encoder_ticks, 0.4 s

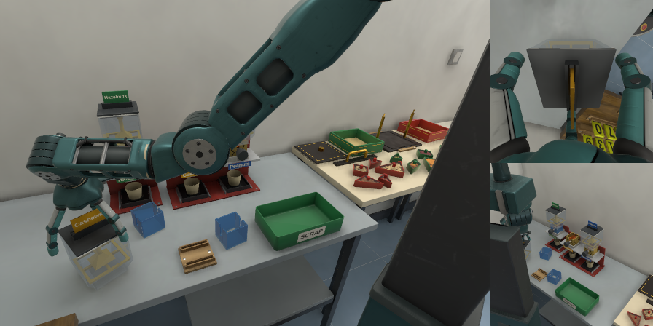R joints -44 34 55 -38 -77 -104, 483 307 146, -1 1 -100, -89 45 2, 148, tips 0 -86 152, 72 41 154, -69 40 154. Torso joints 798. Base. Camera -94 402 611, 60 -64 -49, -71 -70 4
1543,2432,2676,1619,1170,862,148,0,-86,152,72,41,154,-69,40,154,798,0,0,2048

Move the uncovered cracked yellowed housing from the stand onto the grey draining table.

1595,2412,2912,1641,1015,708,138,0,-73,152,66,38,152,-66,37,152,798,0,0,2048
